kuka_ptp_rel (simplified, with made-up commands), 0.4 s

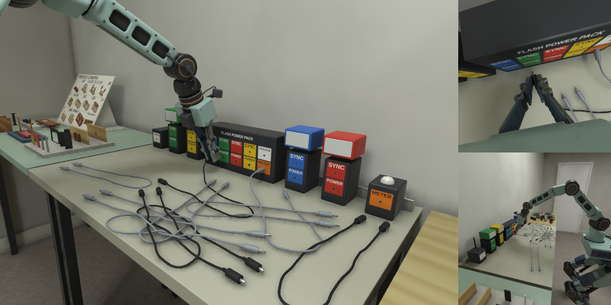R joints -19 43 -22 81 24 36 -14, 722 60 61, 42 2 -91, 5 -100 0, 13. Torso joints 223. Base. Camera 115 -565 312, 71 65 -27, 68 -74 2

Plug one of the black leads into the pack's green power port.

PTP_REL {A1 -0.35, A2 1.50, A3 -0.68, A4 -1.79, A5 -0.10, A6 0.14, A7 2.17}
GRIP(0.0)
